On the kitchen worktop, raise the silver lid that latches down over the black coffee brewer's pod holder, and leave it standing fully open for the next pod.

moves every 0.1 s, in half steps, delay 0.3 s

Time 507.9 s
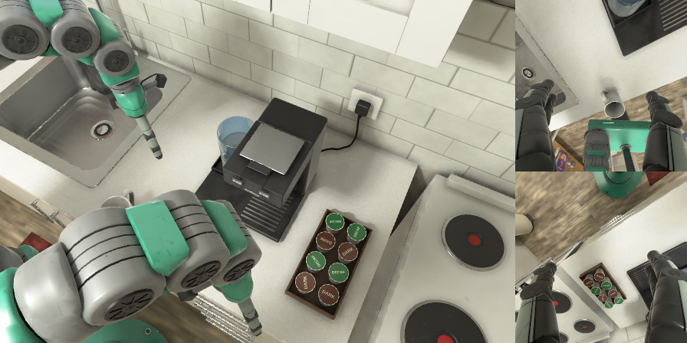C558 R484672294500600500449500586126t500425646i512574647m488574647e431596261 L429672386500600500551500414126t500575645i512426647m488426647e375596355

hold
R500496508505498495500t500506500i500494500m500494500
R497490518513496491500t500512500i500489500m500489500
R496482530519492484500i500489500m500489500
R496476538524490479500t500510499i500490499m500490499
R499476545526490478500t500507500i500489500m500489500
R499474551528490478500t500506500i500489500m500489500
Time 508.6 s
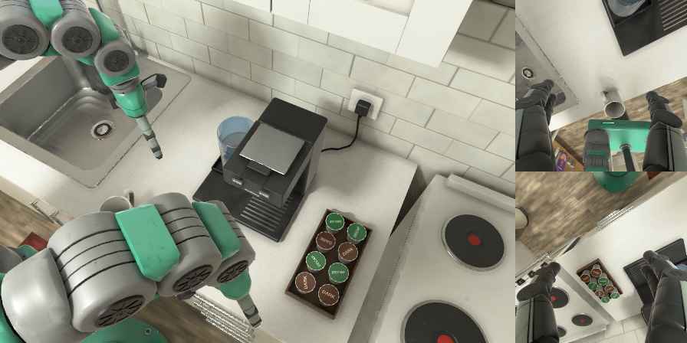C558 R484671297505600506447497585115t500433646i512566647m488566647e429595260 L429672386500600500551500414126t500575645i512426647m488426647e375596355

R498472555528490478500t500505500i500488500m500488500
R500474556528490478500t500506500i500489500m500489500
R502476556528490478500t500507500i500496500m500496500
R502478556528488478500t500508500i500496500m500496500
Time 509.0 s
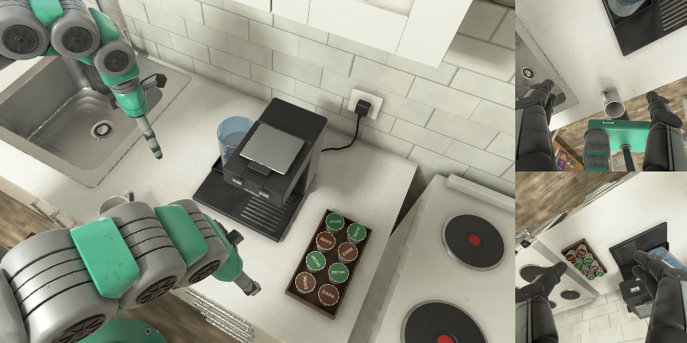C558 R484665308519595526439491579094t500442646i512553647m488553647e421592254 L429672386500600500551500414126t500575645i512426647m488426647e375596355

R502480556526488478500i500500499m500500499
R506482557529490476500i500493499m500493499
R508488558529490476500t500499500i500499500m500499500
R510492558528490478500t500500499i500499501m500499501
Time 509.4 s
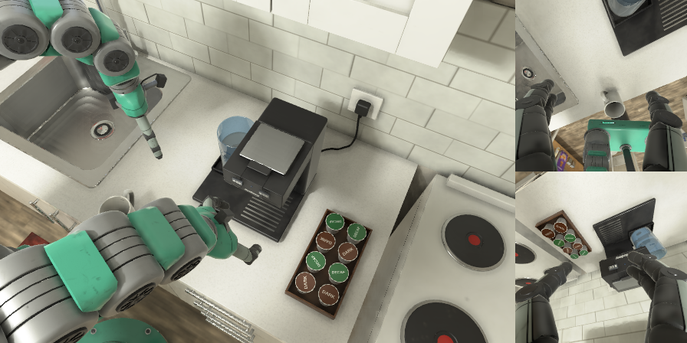C558 R485660321530584545431486571078t500450646i512546647m488546647e416592249 L429672386500600500551500414126t500575645i512426647m488426647e375596355

R512494557528490478500t500510499i500494500m500494500
R515502553528490478500t500503500i500501500m500501500
R515506545524490479500t500504500i500498500m500498500
R514506535519492484500t500498500i500504500m500504500
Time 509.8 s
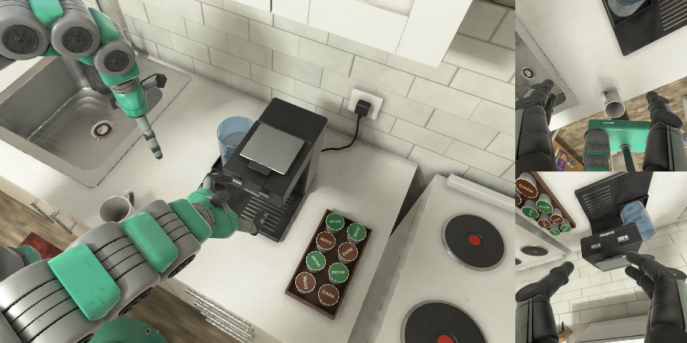C558 R487656334539567563424485563075t500452645i512543647m488543647e417595245 L429672386500600500551500414126t500575645i512426647m488426647e375596355

R507508520513496491500
R504506507
hold
hold
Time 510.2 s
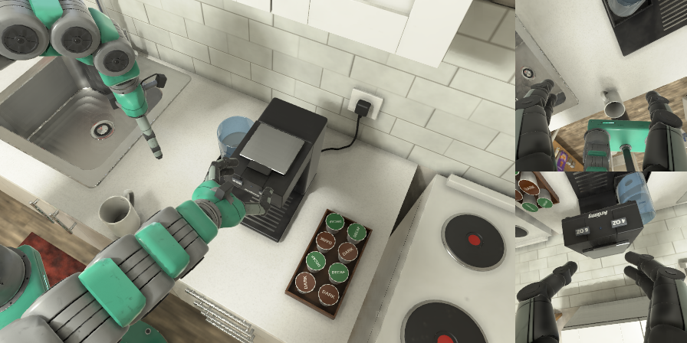C558 R490657343542552575418485556069t500456645i512542647m488542647e424602242 L429672386500600500551500414126t500575645i512426647m488426647e375596355

R501500502502500499500t500501500i500499500m500499500
R506510516507500496500t500505500i500495500m500495500
R510522532515500491500
R513530538520500489500t500501500i500499500m500499500
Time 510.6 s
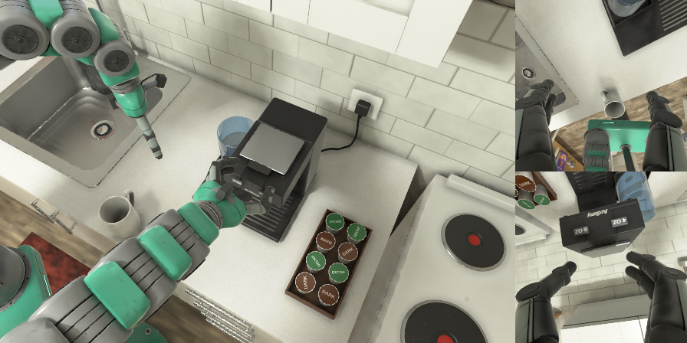C558 R491657343542550575418485556071t500455645i512544646m488544646e425604242 L429672386500600500551500414126t500575645i512426647m488426647e375596355

R511534536520498489500t500506500i500495500m500495500
R509530527517498490500t500502500i500498500m500498500
R508520518512500493500t500505500i500496500m500496500
R505512512507502496500t500499500i500500501m500500501
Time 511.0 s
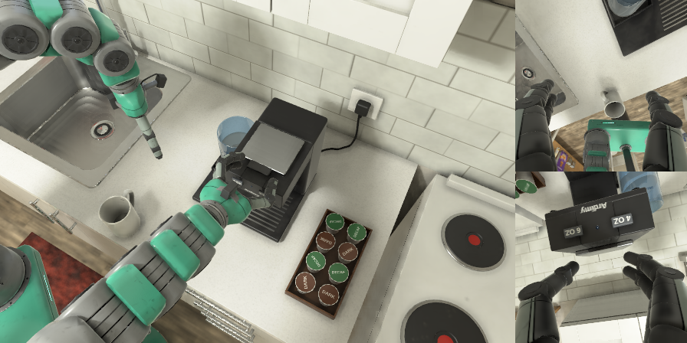C558 R493661350545539580417485554064t500459645i512540646m488540646e431610243 L429672386500600500551500414126t500575645i512426647m488426647e375596355

R500508506i500501500m500501500
R499504502i500501500m500501500
hold
hold
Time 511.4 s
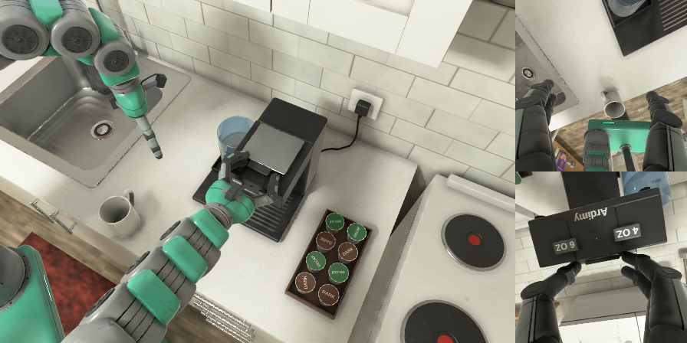C558 R495665354547531583417484553058t500462645i512538647m488538647e438618243 L429672386500600500551500414126t500575645i512426647m488426647e375596355

Rt500503500i500497500m500497500
Rt500508500i500492500m500492500
Rt500501500i500499500m500499500
Rt500508499i500494499m500494499
Rt500516496i500487497m500487497
Rt500526492i500479495m500479495
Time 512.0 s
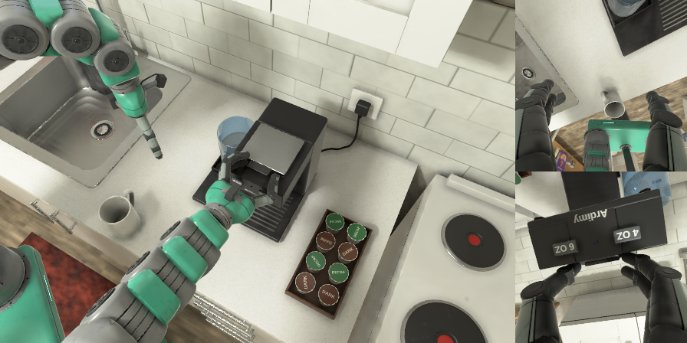C558 R495666354547531583417485553055t500464645i512536647m488536647e438618244 L429672386500600500551500414126t500575645i512426647m488426647e375596355

Rt500523492i500480495
Rt500523493i500477495m500487497
Rt500521494m500494499
R498494501t500517495i500480496m500500501
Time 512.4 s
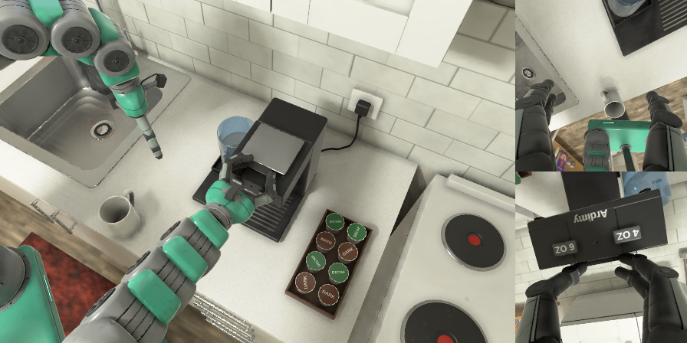C558 R495666354547531583417484553039t500472644i512532646m488524644e438618244 L429672386500600500551500414126t500575645i512426647m488426647e375596355

R499486504t500514496i500482496m500504502
R500474506502498499500t500511497i500484497m500506502
R502462509t500509498i500486498m500507502
R504450516502500499500t500507499i500488498m500506502
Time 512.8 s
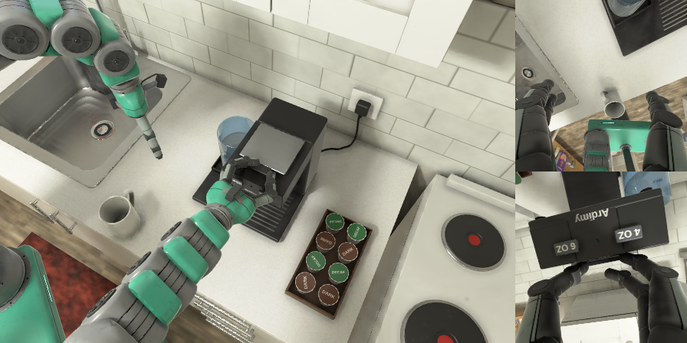C558 R495665354547531583417484553032t500473644i512533647m488512642e438618243 L429672386500600500551500414126t500575645i512426647m488426647e375596355

R510440523m500505501
R516438533505500497500i500488498
R522440543
R526446550505500497500
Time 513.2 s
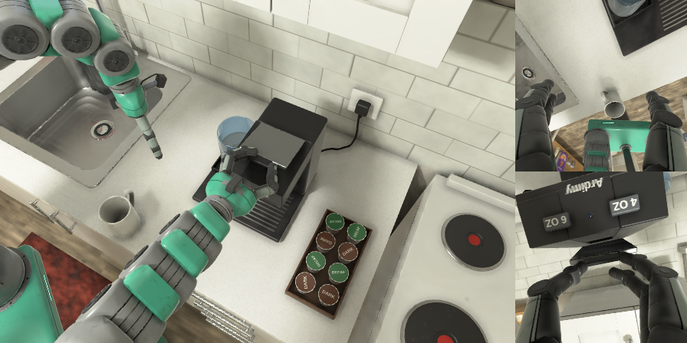C558 R496657355546529584416484552037t500472645i512533647m488519644e437615244 L429672386500600500551500414126t500575645i512426647m488426647e375596355

R529454555507502498500t500509498i500487498m500499500
R532466560507502498500t500510497
R532476560505502497500
R531486558505502495500
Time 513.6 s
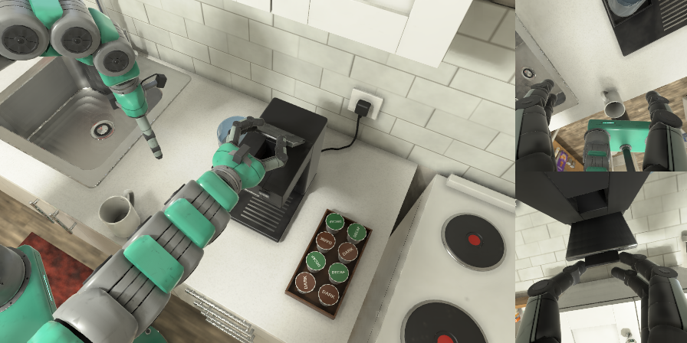C558 R500644364546527584416484551039t500471645i512532647m488522645e437612251 L429672386500600500551500414126t500575645i512426647m488426647e375596355

R529494555
R523500545505502497500
R518502534t500508498i500488498m500501500
R511504521
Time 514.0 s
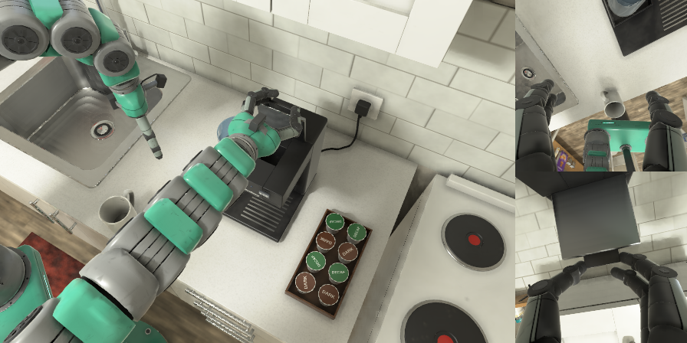C558 R507639376547524585415484551038t500472645i512533647m488521645e441614264 L429672386500600500551500414126t500575645i512426647m488426647e375596355

R507502514502500499500
hold
Rt500510498m500499500
hold
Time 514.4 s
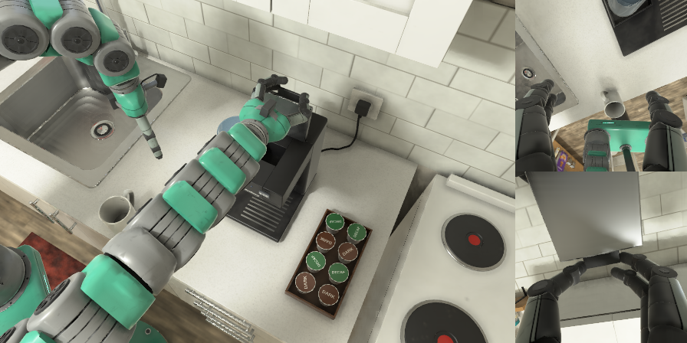C558 R511639384547522585416484551039t500471645i512532647m488521645e444618271 L429672386500600500551500414126t500575645i512426647m488426647e375596355

hold
Rt500505499i500494499
R501494502t500500499i500499500m500501500
R501492502t500499500i500501500m500502500
R501492502t500498500i500502500m500503500
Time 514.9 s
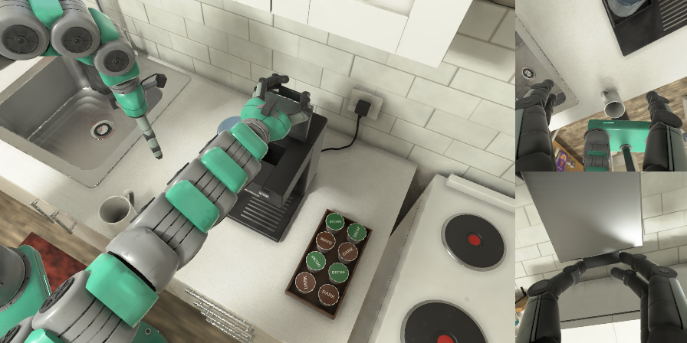C558 R512639384547521586415484551038t500471645i512532647m488521645e445619272 L429672386500600500551500414126t500575645i512426647m488426647e375596355

R500492500t500498500i500502500m500504500
R497488497t500497500i500503500m500504500
R491480485t500492500i500508500m500513501
R481474468t500487500i500513499m500518501
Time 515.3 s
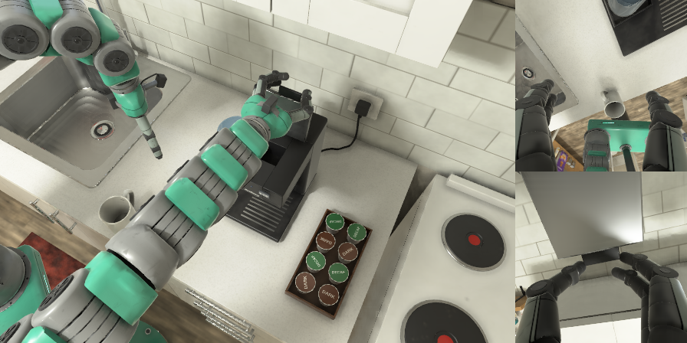C558 R512638385547521586415484551042t500469645i512534647m488523645e445618272 L429672386500600500551500414126t500575645i512426647m488426647e375596355

R471476443t500483500i500516499m500522501
R459484425t500484500i500515500m500520501
R452488413t500489500i500509500
R450494413i500503500
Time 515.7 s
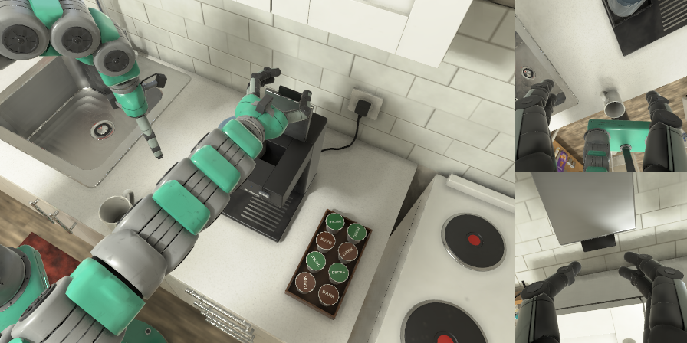C558 R509633380548520585416484551063t500460645i512543647m488536646e442615269 L429672386500600500551500414126t500575645i512426647m488426647e375596355

R456494422
R468500442
R480500466
hold
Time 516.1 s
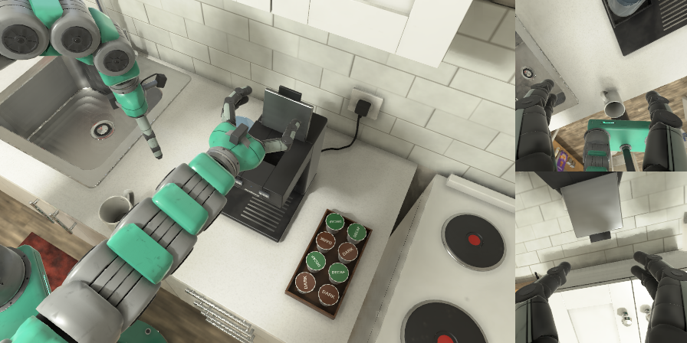C558 R499631362548520585416484552089t500447645i512554647m488552647e434608251 L429672386500600500551500414126t500575645i512426647m488426647e375596355

hold
hold
hold
hold
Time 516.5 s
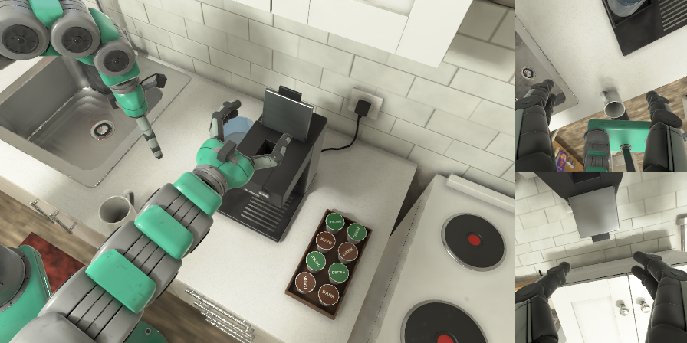C558 R496631356548520585415484551090t500446645i512553647m488553647e431607242 L429672386500600500551500414126t500575645i512426647m488426647e375596355

hold
hold
hold
hold
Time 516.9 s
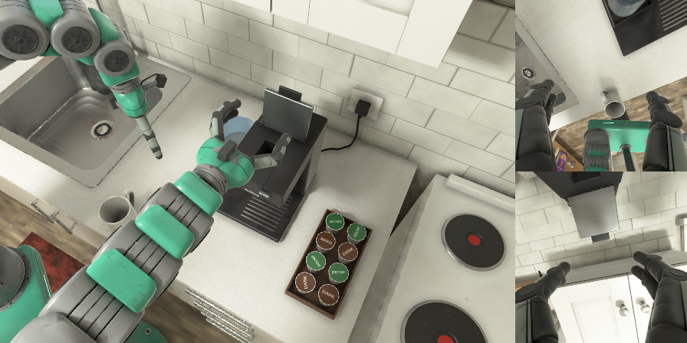C558 R496631356547521586415484551090t500446645i512553647m488553647e431607242 L429672386500600500551500414126t500575645i512426647m488426647e375596355

hold
hold
hold
hold
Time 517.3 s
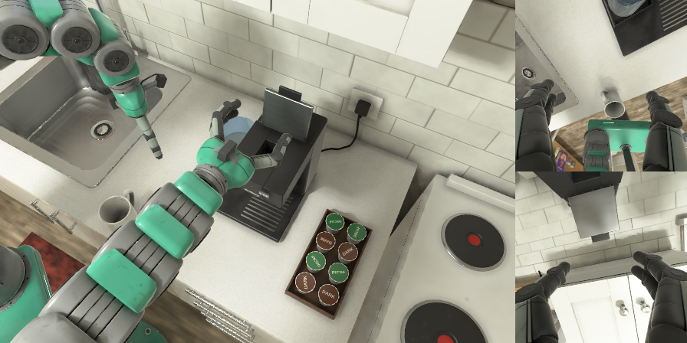C558 R496631356547521586415484551090t500446645i512553647m488553647e431607242 L429672386500600500551500414126t500575645i512426647m488426647e375596355

done
